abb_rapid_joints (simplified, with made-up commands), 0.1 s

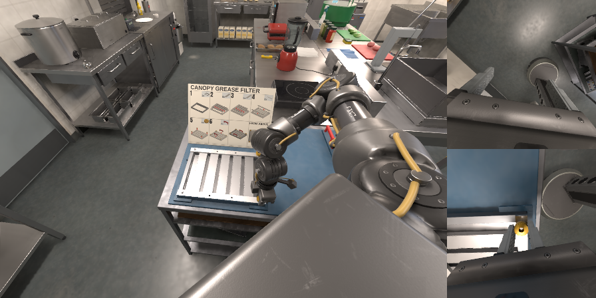R joints 79 57 -118 137 -67 -31 105, 291 -343 61, 0 -1 -100, -86 51 -1, 26. L joints -28 125 23 116 -67 23 136, 418 475 325, 0 0 -100, 0 -100 0, 110. Torso joints 905. Base. Head -35 48. Camera 115 -46 699, 55 -38 -74, -57 -82 0
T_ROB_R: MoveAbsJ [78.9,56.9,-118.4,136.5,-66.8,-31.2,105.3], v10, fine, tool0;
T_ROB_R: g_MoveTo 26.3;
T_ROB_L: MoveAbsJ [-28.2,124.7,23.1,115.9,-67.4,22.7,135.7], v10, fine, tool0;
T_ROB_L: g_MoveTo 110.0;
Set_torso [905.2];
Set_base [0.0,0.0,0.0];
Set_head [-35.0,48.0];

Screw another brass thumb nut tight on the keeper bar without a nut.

T_ROB_R: MoveAbsJ [78.9,56.9,-118.5,136.5,-66.7,-31.2,105.7], v20, fine, tool0;
T_ROB_R: g_MoveTo 36.9;
Set_base [0.0,-0.1,0.0];
